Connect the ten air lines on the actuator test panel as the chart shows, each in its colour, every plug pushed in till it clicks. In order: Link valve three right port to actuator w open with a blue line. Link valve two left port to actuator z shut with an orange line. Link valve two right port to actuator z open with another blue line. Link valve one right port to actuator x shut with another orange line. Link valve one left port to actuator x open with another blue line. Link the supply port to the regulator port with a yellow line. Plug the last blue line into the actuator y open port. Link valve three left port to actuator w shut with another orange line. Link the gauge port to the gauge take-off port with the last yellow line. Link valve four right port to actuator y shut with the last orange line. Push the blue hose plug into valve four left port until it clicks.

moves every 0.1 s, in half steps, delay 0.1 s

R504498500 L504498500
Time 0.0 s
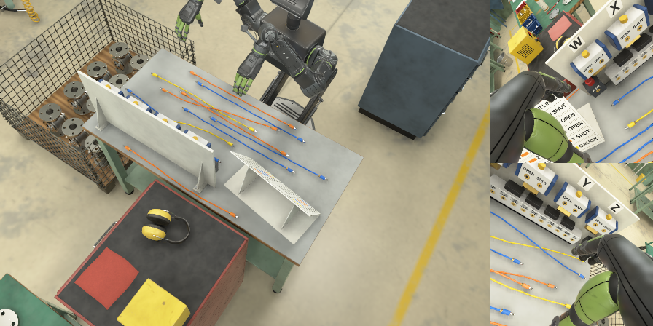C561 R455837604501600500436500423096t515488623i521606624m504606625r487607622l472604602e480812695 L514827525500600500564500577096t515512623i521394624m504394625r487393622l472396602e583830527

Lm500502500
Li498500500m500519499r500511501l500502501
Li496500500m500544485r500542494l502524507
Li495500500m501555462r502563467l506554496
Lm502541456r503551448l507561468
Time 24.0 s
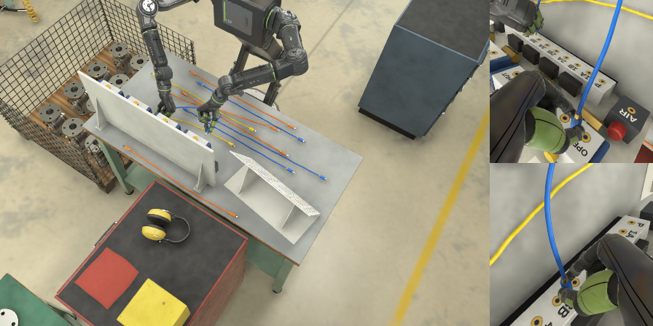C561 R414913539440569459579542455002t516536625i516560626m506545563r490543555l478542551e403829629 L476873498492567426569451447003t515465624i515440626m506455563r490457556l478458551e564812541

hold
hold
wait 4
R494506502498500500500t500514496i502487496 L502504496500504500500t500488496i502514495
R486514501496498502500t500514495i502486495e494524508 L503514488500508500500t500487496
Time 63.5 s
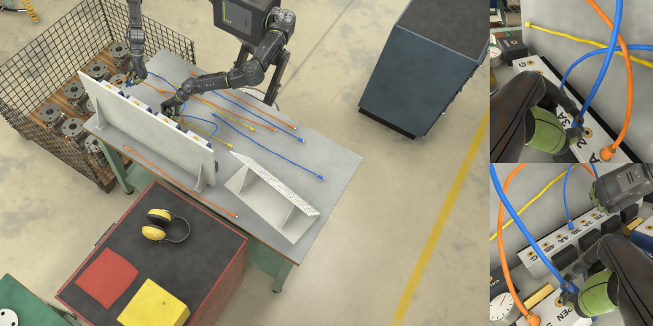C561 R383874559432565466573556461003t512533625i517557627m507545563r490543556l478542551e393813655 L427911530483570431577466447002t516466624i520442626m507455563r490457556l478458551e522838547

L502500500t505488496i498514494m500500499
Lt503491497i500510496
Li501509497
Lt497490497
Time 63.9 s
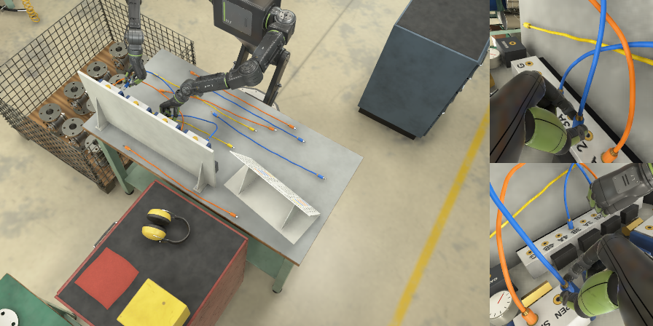C561 R383873558432565466574556462003t512533625i517557627m507545563r490543556l478542551e393813655 L426912530483570431577466446003t520467624i516443625m507454562r490457556l478458551e521839548

hold
hold
R506496498 L508498498
hold
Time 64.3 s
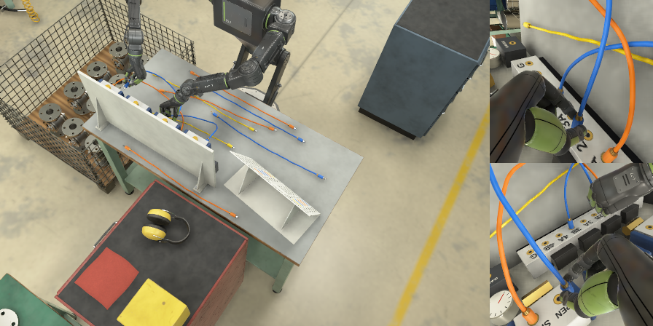C561 R383874558432565466573556462003t512533625i517557627m507545563r490543556l478542551e393813655 L426912530483570431577466446004t518467624i516442626m507454562r490457556l478458551e521839548

hold
hold
hold
hold
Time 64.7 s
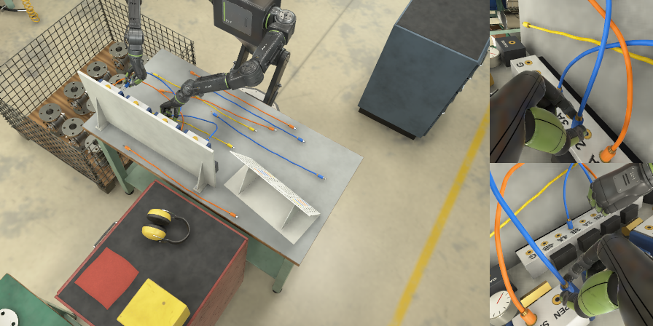C561 R383873558432565466573556462003t512533625i517557627m507545563r490543556l478542551e393813654 L426912529483570431577466446004t518467624i516442626m507455562r490457556l478458551e521839547

hold
Lt498491498i502511497
Rt503511497
hold
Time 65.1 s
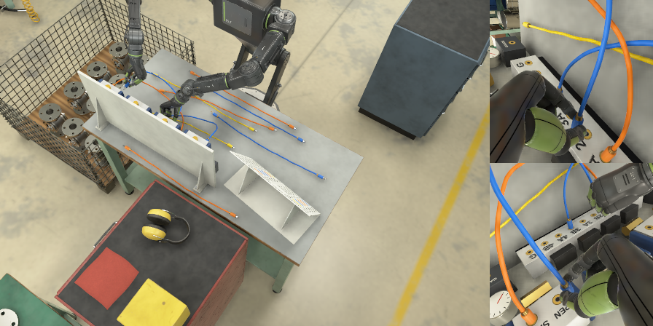C561 R383873558432565466573556462003t512533625i517557627m507545563r490543556l478542551e393813654 L426912529483570431577466446004t517467624i516442626m507455562r490457556l478458551e521839547

hold
hold
hold
hold
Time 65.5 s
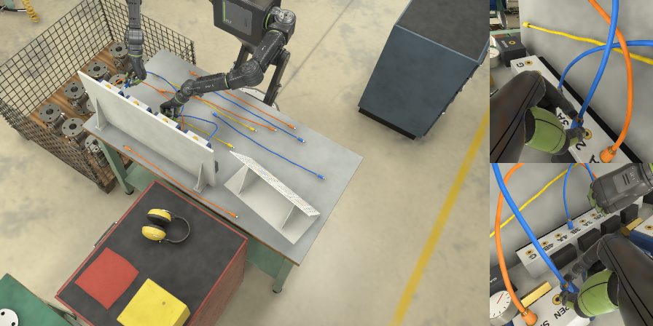C561 R383873558432565466573556462003t512533625i517557627m507545563r490543556l478542551e393813654 L426912529483570431577466446004t516467625i516442626m507455562r490457556l478458551e521839547

hold
R500504502498502504500 L504504498500502500500
R496512502496506506500e500498498 L506512496502506500500
R490520503492510506500e500498500 L506520492504508498500
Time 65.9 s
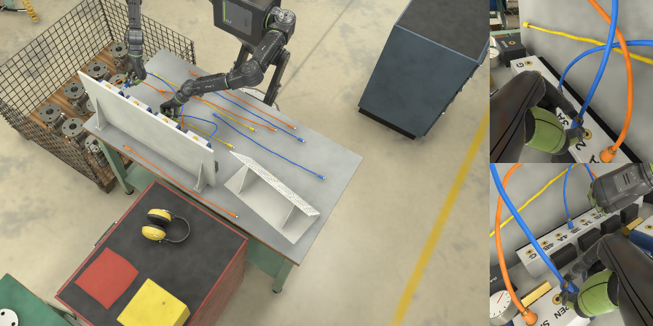C561 R383874558432564466573557461003t513533625i517557627m507545563r490543556l478542551e393813654 L426913529482570431577466446004t516467625i516442626m507455562r490457556l478458551e521839547

R488522503488512507500e498506502 L507524488504510498500
R490522503490512507500 L506524492502510498500
R496514502492508506500 L506512494502506500500
R500506502 L504504498502504500500
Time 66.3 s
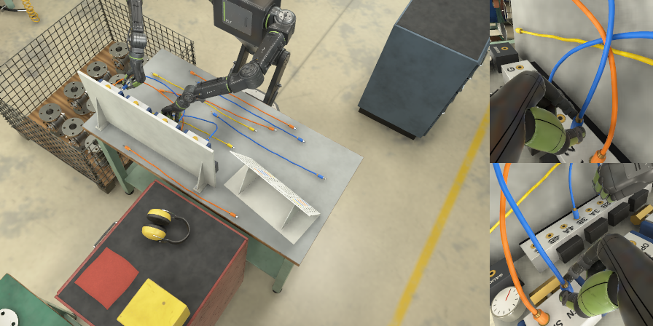C561 R380879558426559467566557451003t513533625i517557627m507545563r490543556l478542551e393814655 L427918527479572434572466440004t516467625i516442626m507455562r490457556l478458551e522843547

R502500502
hold
L504498502
hold
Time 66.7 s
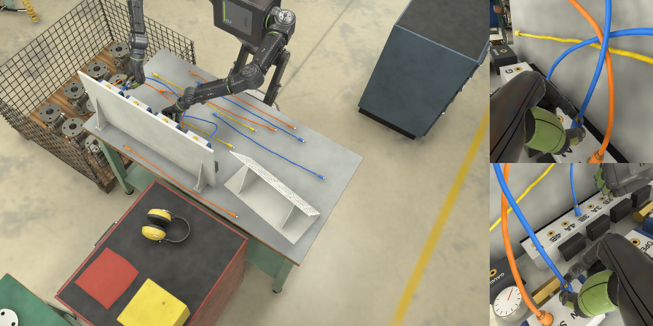C561 R379880558425557467565557449003t513533625i517557627m507545563r490543556l478542551e392814655 L427919527478573435571467438004t516467625i516442626m507455562r490457556l478458551e522844547

hold
hold
hold
hold
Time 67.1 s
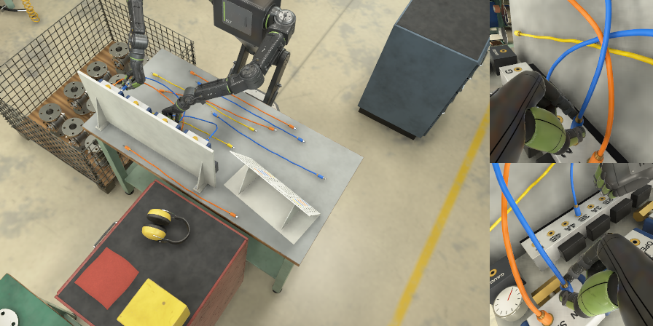C561 R379880558425557467565557449003t513533625i517557627m507545563r490543556l478542551e392814655 L427919527478573435571467438004t516467625i516442626m507455562r490457556l478458551e522844547

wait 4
R502498500498500502500t502514496 L502498500496492502500t500488496i502512496m499500501
R502498498t502515495i501486495 L502500500492484504500t500486495i502513495
R500498494 L498498500494486506500
R496496492 L496498496496492504500
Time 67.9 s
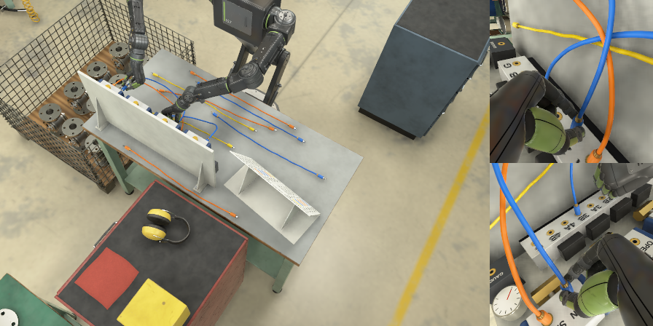C561 R379880558424556467565557449003t512533624i516557626m507545563r490543556l478542551e392815655 L427919526481570431576466445003t515466624i516442626m506455563r490457556l478458551e521843548

R497498490i503485495 L497498490498496502500t501487496i502514495
R497498488 L497498490e488500507
R497496490 L496498492
R496496494 L496496494
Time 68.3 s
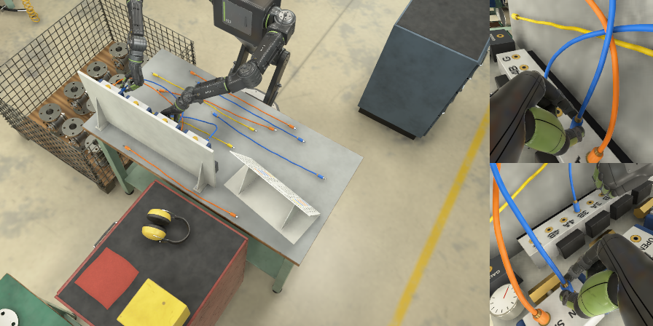C561 R377880555424556467565557449002t512534624i517558627m507545563r490543556l478542551e393815653 L426919524482569430578466447003t515466624i516442626m506455563r490457556l478458551e519844549

L500498498
Rt503516495i502482493
Rt503519493i503479491
Rt503522492i503477490
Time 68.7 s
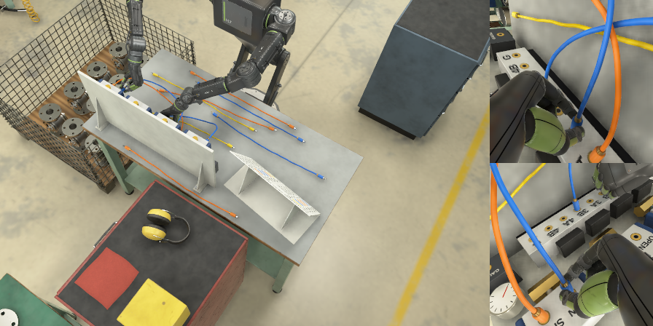C561 R377880555424556467565557449002t513534624i518557627m507545563r490543556l478542551e393815653 L425919523482569430578466447003t515466624i516442626m506455563r490457556l478458551e519844549

Rt502519493i498481492
Rt505522492i494480491
Rt509524491i502476489
R502494496498500502500t511527489i504474487
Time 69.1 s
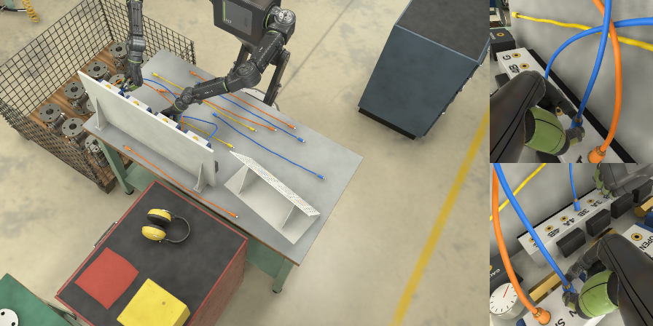C561 R377880555424557467565557449001t509534624i518556626m507545563r490543556l478542551e393815653 L425919523482569430578466447003t515466624i516442626m506455563r490457556l478458551e519844549

Rt510528489i503473487
Rt511529488
Rt511529488i504474487
hold
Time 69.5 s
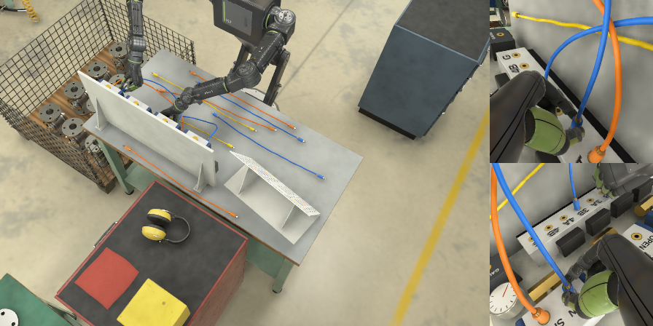C561 R377880555424556467564557449001t509534624i517556626m507545563r490543556l478542551e393815652 L425919523482569430578466447003t515466624i516442626m506455563r490457556l478458551e519844549

hold
R502496498t511531487i504472486 L502498498t501486496i502515495
R500496498t512532486i504471485 L500500496
R498496494t512533485 L497500490i503516494
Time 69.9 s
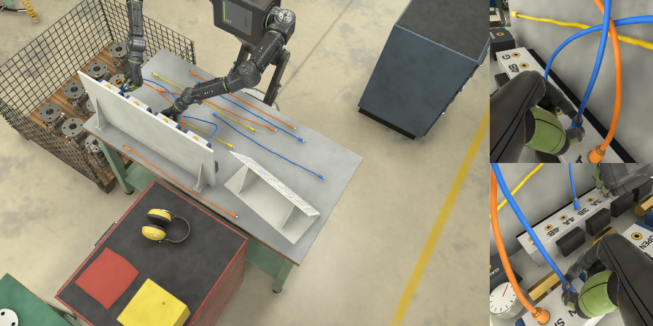C561 R377880555424556467564557449001t510534624i517556626m507545563r490543556l478542551e393815652 L425919523482569430578466447003t515466624i516442626m506455563r490457556l478458551e519844549

R495496488 L493498484t502482494i504519492
R493496484 L491498479t502479493i504522491
R491494481 L491498479t501476490i503524489
L493500482t500473488i502526487
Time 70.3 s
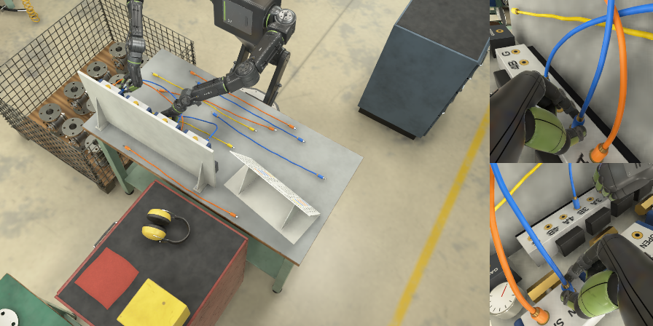C561 R376880554424556467564557449002t512534624i517556626m507545563r490543556l478542551e393816651 L423919521482569430578466447003t518466625i518443626m506455563r490457556l478458551e517845551

Lt500470487i504529485
R494496492 Lt501470486i505530484
Lt501470487
hold
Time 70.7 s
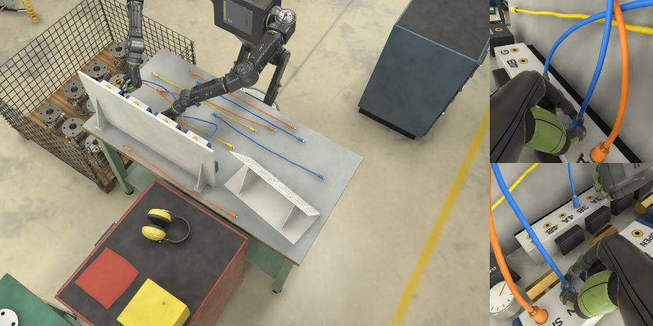C561 R376880553424556467564557449002t512534624i517556626m507545563r490543556l478542551e394816650 L423920520482569430577466447002t517466624i516443625m506455563r490457556l478458551e516847552

hold
R500496500 L504496496
R506496506t510531487i504473487 L508496504t500472488i505527487
Rt510529488i504474488 L508496504t500473489i505526488
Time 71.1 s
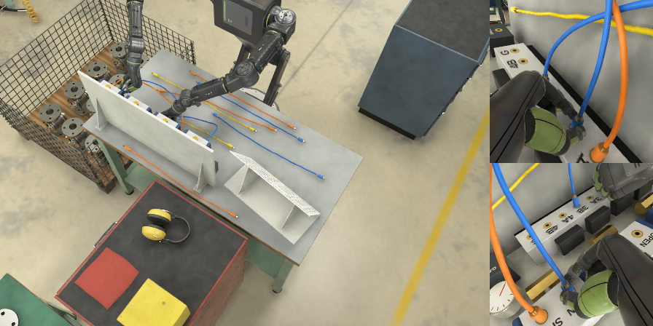C561 R376880553424556467564557449002t512534624i517556626m507545563r490543556l478542551e394816650 L423920521482569430577466447002t516466624i516443625m506455563r490457556l478458551e516846551

Rt511528488i504475488 Lt501474489i505525488
Rt510525490i503479490 Lt501478492i504523490
Rt510527489i504477489 Lt501485495i503516494m500500499r499499499
Lt500488496i502513495
R506496504t509526490 Lt500489497i502512496
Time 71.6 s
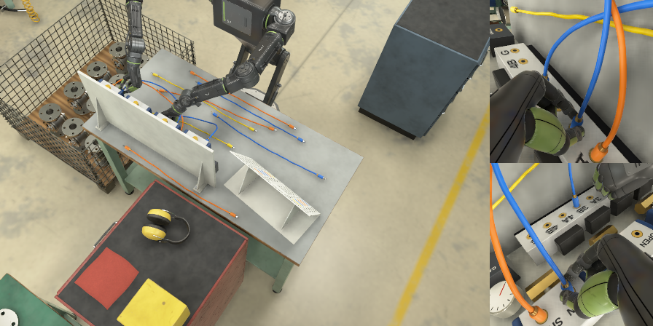C561 R376880553424556466564557449002t513534624i518556626m507545563r490543556l478542551e393816651 L423920521482569430578466447003t516466624i516442626m506455562r490457556l478458551e517845550

Rt509518494i501485494m500501499
R504496502 L504496500
R502496500t505509498i500492498m499500500 L502498498t500494498i501506498
R500496496t499500500i501499500m500499501 L500498496t500501500i499500500
Rt500498500i501501500 Lt499502500i499498500
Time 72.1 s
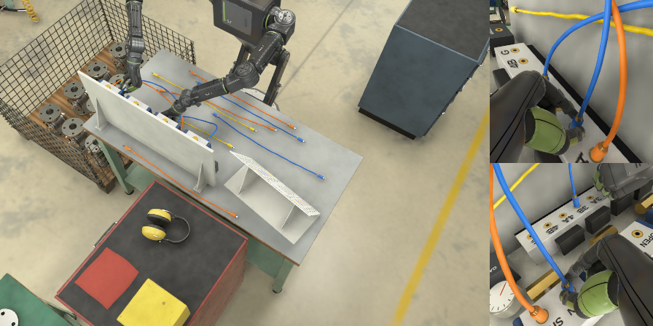C561 R376880553424556467564557449003t513533624i517558626m506546562r490543556l478542551e393816652 L423920520482569430578466447004t516466624i517442626m506455562r489457555l478458551e517845551

Rt499496499i500503499 Lt499504500i499496500
R504496500t500490500i499510499m500499503r500499502l500499501 L504494502t499510500i499489499m500500502r500501502l500501501
R508494502t501491500i498513498m500499506r500496504l501497503 L508484506t500508500i499489499m500503504r500502506l501503503
R516488503500502500500t502495500i498509499m500500506r500499505l501498505 L513466511498496502500t500505500i499493500m500501505r500501504l500501504e507470490
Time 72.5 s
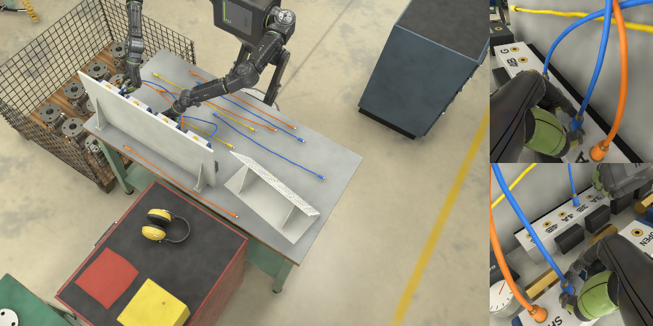C561 R375880553424556467564557449009t512529624i517562626m507544563r490543556l478542551e393816651 L423919520482569430578466447011t515471624i515436626m506455562r489457556l478458551e517845551

R526484503t502499500i499503500m500500506r500499503l500499503 L519448519498490502500t500501500i500499500m500501508r501503504l501501503e515454487
R542490502496508500500i500499500m500500505r499501504l500500502e507486490 L533434526498482504500r500501505l501501505e525446481
R554506501494516500500i500498500m500500504r499500504l500500502e509490480 L550430533498472506500m500500502r500501505
R562522502490522499500e510498472 L566434534498466508500m500500502l500500504
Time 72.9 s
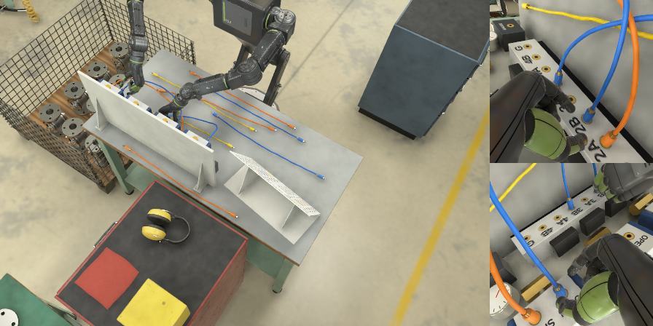C561 R380878553423556468563556446018t514524624i515571625m507544571r490541561l478539555e394814651 L427910523486568428582466453018t515476624i515430626m506457571r490460562l479461556e521836547

R568538506488526499500m500500502r500500502l501500502 L582448535498464508500m500500502r500500502l500500502
R566544510488530501500r500500502l501500502 L594464533496464508500
R565548516486532499500 L602480532496462508500m500500502
R563546520486532499500r500499501l500500502 L603490526498462508500
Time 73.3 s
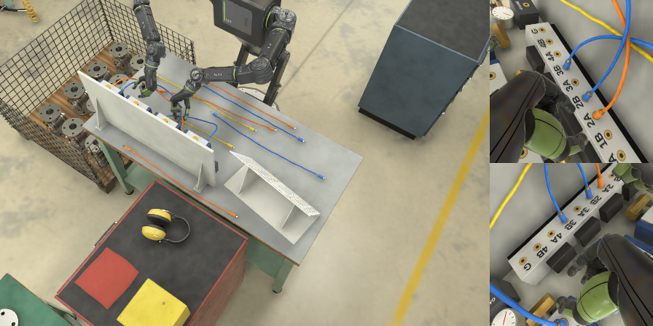C561 R393885555418554479551551431018t514524624i515569625m507544574r490541565l479539558e396816645 L444898531501565424593471476018t515476625i515430626m506457572r490460566l478461560e533829542

R563546524484532499500l500500501 L605500522498464508500e547506487
R561546527484532499500 L607506518496464506500e541510490
R558544533486532499500 L607510514496462506500e541512490
R558542537486532499500 L610514510496462506500
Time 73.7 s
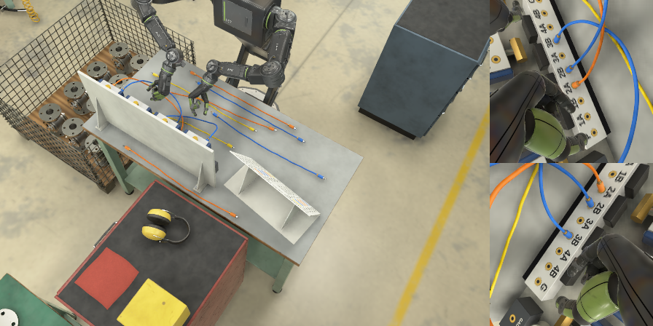C561 R406896560415553493534542416018t514524624i515569625m507544574r490540566l479539560e398824637 L466897536516564425597478502018t515476625i515430626m506457574r490460566l479461560e544830539

R558540539486532499500 L608514508496462506500
R556540545488532499500e524546459 L608518506498462506500
R551536547488532501500e528544462 L608518502498462506500
R549534551486532501500e528546466 L608518500496462506500
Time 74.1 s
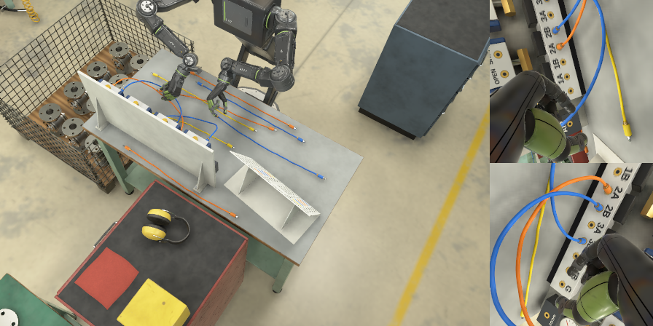C561 R418905569416554508513534407018t514524624i515569625m507544574r490540566l479539560e402833629 L489900538532564430594484529018t515476625i515430626m506457574r490460566l479461560e554835538

R549530553486532499500 L608520500496464506500
R549530557488532499500 L608520498496464506500e560524505
R547526559486532499500 L606518496496462506500e560516507
R545524561486532499500 L604518496496462506500
